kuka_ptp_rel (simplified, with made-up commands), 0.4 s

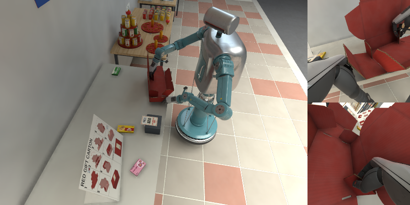R joints 50 27 -53 94 45 -65 -4, 531 -87 835, 6 -9 -99, 62 78 -3, 0, tips 15 40 124, 17 51 124, 6 45 63. L joints 18 69 -51 128 15 -38 87, 386 214 815, 3 -45 -89, -100 -5 -1, 70, tips 15 12 123, 16 -103 125, 6 -44 74. Torso joints 300. Base. Camera 555 1197 1912, -3 -66 -75, -100 0 4

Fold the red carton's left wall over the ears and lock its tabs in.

R: PTP_REL {A1 0.02, A2 -0.05, A3 -0.02, A4 -0.01, A5 -0.05, A6 -0.04, A7 0.04}
L: PTP_REL {A1 -7.24, A2 -12.26, A3 1.76, A4 7.57, A5 -25.46, A6 -18.82, A7 7.09}
L: GRIP(71.5)
L: SET_index({index_x -0.1, index_y -1.3, index_z -0.1})
